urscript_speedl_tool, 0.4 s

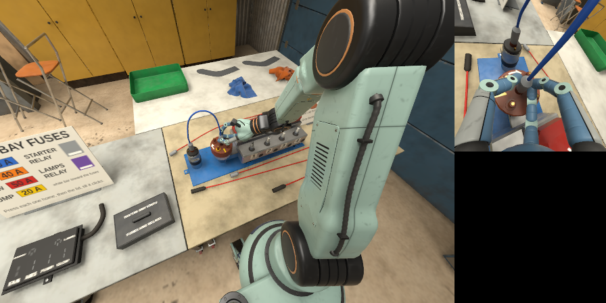R -22 510 442, -82 54 17, 24 7 97, 11, tips 0 -24 149, 7 5 144, -4 6 143. Base. Head -20 55. Camera 697, 0 82 58, 100 0 0

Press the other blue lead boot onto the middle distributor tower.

speedl(in_tool([-0.010, -0.001, 0.008, 0.24, -0.03, -0.18]), a=5)
rq_move(255)
set_thumb([0.000, 0.000, 0.000])
set_index([0.000, 0.000, 0.000])
set_middle([0.000, 0.000, 0.000])
set_base([0.000, 0.000, 0.000])
set_head([0.00, 0.00])
